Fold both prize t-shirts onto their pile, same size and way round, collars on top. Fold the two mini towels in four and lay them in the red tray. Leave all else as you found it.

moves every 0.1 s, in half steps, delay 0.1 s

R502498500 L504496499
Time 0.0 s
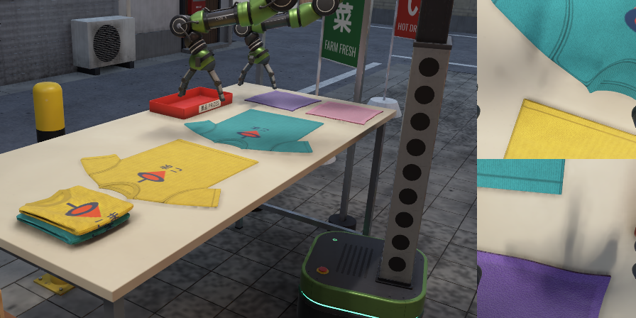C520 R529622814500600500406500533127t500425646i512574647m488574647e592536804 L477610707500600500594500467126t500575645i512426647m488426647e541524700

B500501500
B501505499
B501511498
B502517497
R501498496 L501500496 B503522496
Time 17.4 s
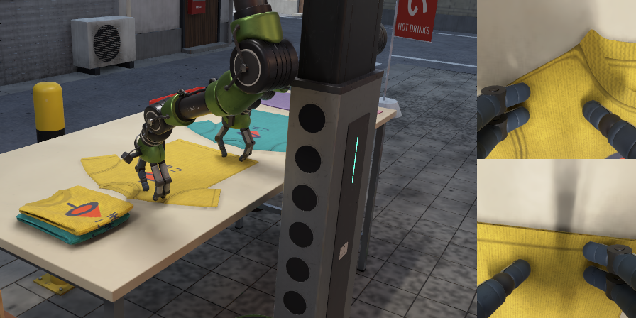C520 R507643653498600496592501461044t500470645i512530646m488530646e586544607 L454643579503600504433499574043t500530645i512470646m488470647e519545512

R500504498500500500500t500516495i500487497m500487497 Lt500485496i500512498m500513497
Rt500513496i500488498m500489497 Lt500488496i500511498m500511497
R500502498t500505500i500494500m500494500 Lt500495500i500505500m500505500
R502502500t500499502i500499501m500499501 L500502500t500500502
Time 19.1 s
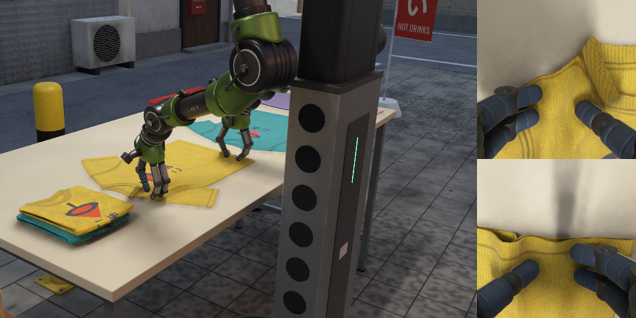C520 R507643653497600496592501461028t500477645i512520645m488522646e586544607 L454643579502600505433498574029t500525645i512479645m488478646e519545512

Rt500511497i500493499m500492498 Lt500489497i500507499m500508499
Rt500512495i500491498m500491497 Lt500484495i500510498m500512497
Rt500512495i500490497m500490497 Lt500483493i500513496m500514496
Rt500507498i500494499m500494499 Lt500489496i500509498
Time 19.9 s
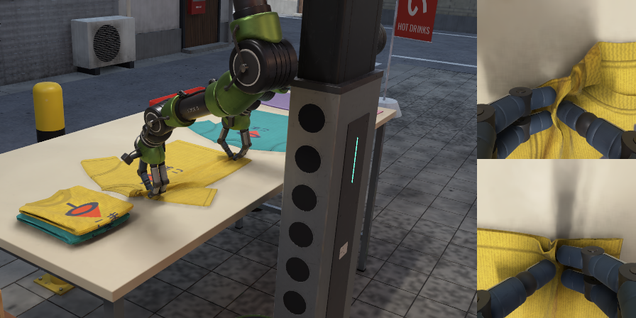C520 R507644653497600496592501461003t500490642i512509643m488511644e586545608 L454644579503600505433498574001t500510642i512491644m488491644e519545512

Rt500496502 Lt500503502
R502506500i500504502 Li500497502
Lt500504501m500497501
Rt500496502i500506502m500504501 Lt500505502i500495503m500495502
Rt500495502i500507502m500505501 Lt500507502i500493502m500493502
R502506500t500494502i500508502 Li500492502
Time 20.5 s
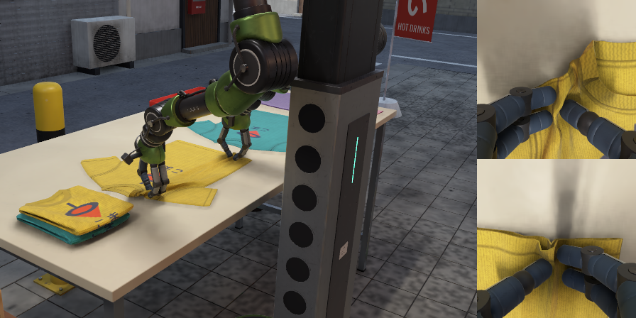C520 R507644653497600496592501461006t500488643i512509644m488512645e586544607 L454644579502600505433498574004t500512643i512491644m488490645e519545512

Rt500494502i500508503m500505502 Lt500506502i500491503m500494502
R501504498t500494502i500508503m500505502 Lt500506502i500492503m500494502
Rt500499501i500503502m500501501 L502506500t500500501i500497502m500499501
R501506498t500506498i500498500m500496499 Lt500495498i500502500m500503499
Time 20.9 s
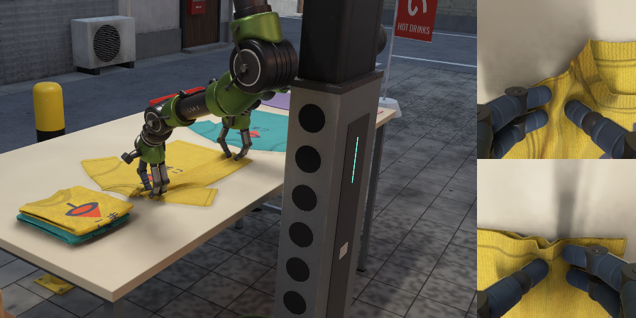C520 R507643653497600496592501461015t500483645i512514645m488516646e586544607 L454643579502600505433498574013t500516645i512487645m488485646e519545512

Rt500511496i500493498m500492497 L501506498t500490496i500506499m500507498
Rt500511496i500492498m500491497 Lt500490496i500506498m500507498
R500504500t500513494i500490496m500489496 Lt500488495i500509497m500510497
Rt500511495i500491497m500491497 Lt500489495i500508497m500510497
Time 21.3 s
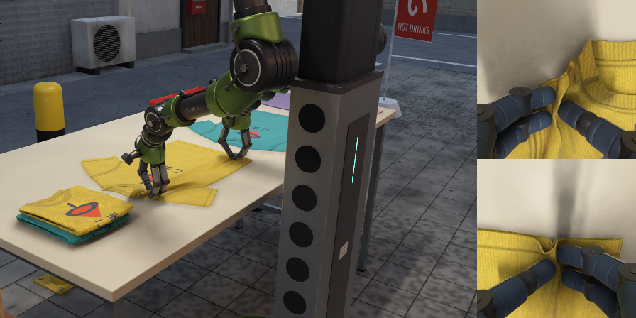C520 R507644653498600496592501461000t500493642i512508644m488509644e586545608 L455644579503600505433498574000t500508642i512492644m488491644e519545512

Rt500508497i500494498m500494498 Lt500491496m500508497
R500504500t500505498i500495499m500496499 L500504500t500492497i500506498m500506498
Rt500504499i500497499m500497499 Lt500493498i500505499m500505498
Rt500502500i500498500m500498500 Lt500494498
Rt500501500i500499500m500499500 L500506500t500495499i500504500m500504499
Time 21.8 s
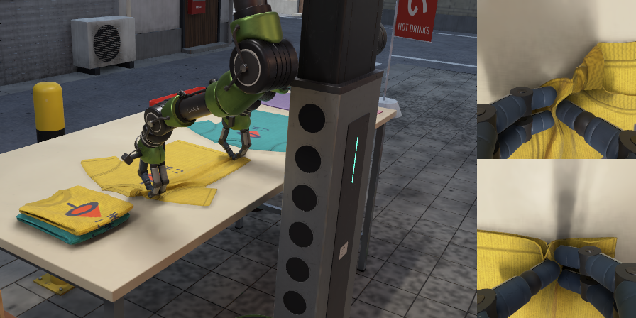C520 R507644653497600496592501461000t500494642i512507644m488507644e586544607 L454644579503600505433498574000t500508642i512492644m488492644e519545512

R500506500t500499501i500500501m500500501 Lt500496499i500503500m500503499
Rt500504499i500497500m500497499 Lt500491496i500507498m500507497
Rt500507497i500494499m500494498 Lt500489495i500509497m500509497
R500504500t500513493i500490496m500490495 L500506500t500486492i500512495m500512495
Rt500514492i500489495m500489495 Lt500485492
Ri500489495m500489495 L500504500i500512495m500512495
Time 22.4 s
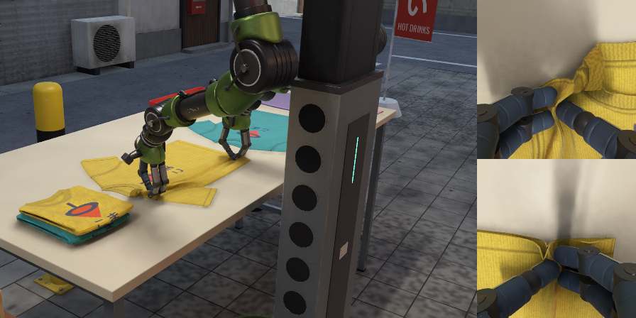C520 R507644653497600496592501461000t500494642i512506644m488507644e586544607 L454644579502600505433498574000t500507642i512492644m488493644e519545512

hold
hold
R500506500 L500506500
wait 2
R500494500 L500494500
R498482500 L500482502
R496470501 L497470503
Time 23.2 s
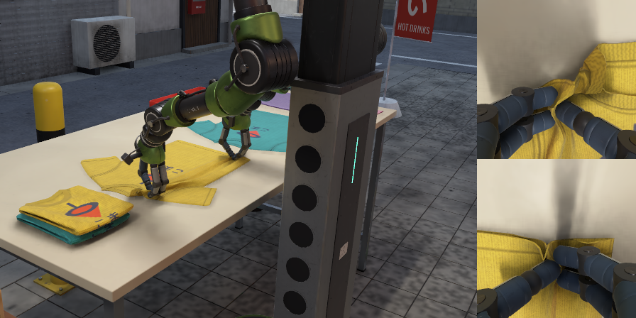C520 R507644653497600496592501461000t500494642i512506644m488507644e586544607 L454644579503600505433498574000t500507642i512493644m488493644e519545512

R493462504 L495462505
R491458506 L491458506t500486493
R489454507 L491456506
R488454509 L487456507498502500500
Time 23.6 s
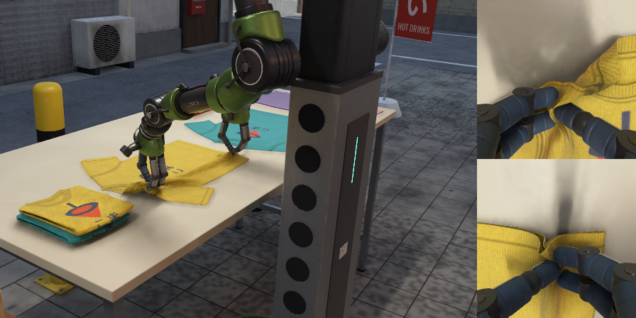C520 R506637654497600496592501461000t500495642i512506644m488506644e588544606 L453637580503600505433498574000t500506642i512493644m488493644e520545511

R486456510500498500500 L485456508i500512495m500512495
R486458510500496500500 L484458510
R486460510500494500500 L486458510500504500500
R485462508 L488462509
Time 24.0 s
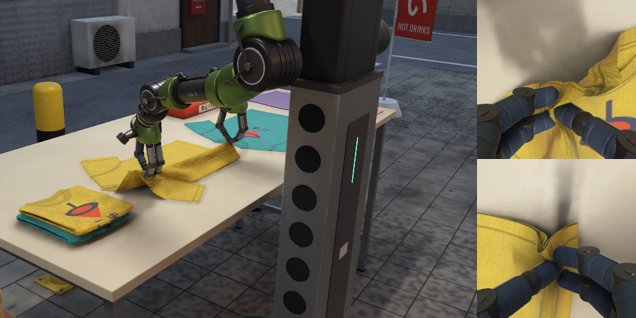C520 R503630655497600496593501462000t500495642i512506644m488506644e588543606 L451630581503600504433499575000t500506642i512493644m488494645e521545511

R487468507500496500500 L489466507t500485493
R493478504 L493478504500502500500
R497488503
Lt500485492i500513494m500513494
